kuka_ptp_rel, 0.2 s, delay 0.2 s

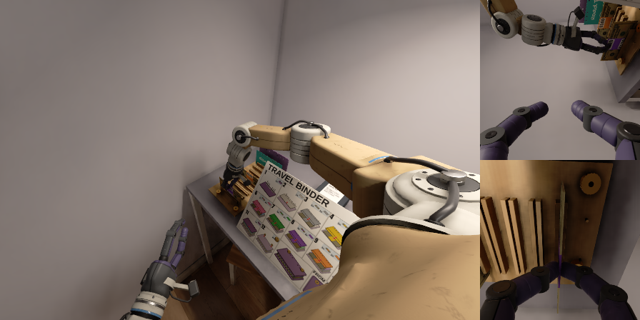R joints 69 37 -80 57 -62 -16 12, 526 -375 75, 27 1 -96, -2 100 1, 0, tips 0 -6 145, 0 5 145. L joints 31 14 -94 101 41 -17 25, 371 -105 229, 66 -75 0, 0 0 -100, 24, tips 0 20 146, 0 -20 147. Torso joints 698. Base. Head -40 39. Camera 81 -57 668, 59 -50 -63, -65 -76 0

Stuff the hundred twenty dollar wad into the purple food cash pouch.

R: PTP_REL {A1 3.21, A2 1.43, A3 1.67, A4 3.71, A5 -5.39, A6 -0.56, A7 2.95}
R: GRIP(0.1)
L: GRIP(23.7)
